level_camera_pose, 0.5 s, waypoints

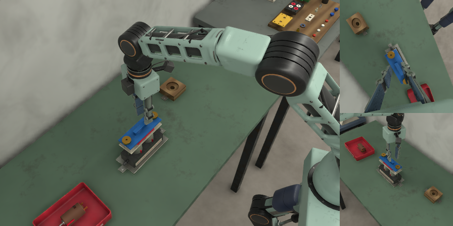R -74 801 625, 0 100 1, 61 0 -79, 32. Base. Camera 1841, 0 79 62, 100 -1 0
R482700406500600501561500421032 B500500500

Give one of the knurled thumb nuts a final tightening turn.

R473700396500600500598500518032
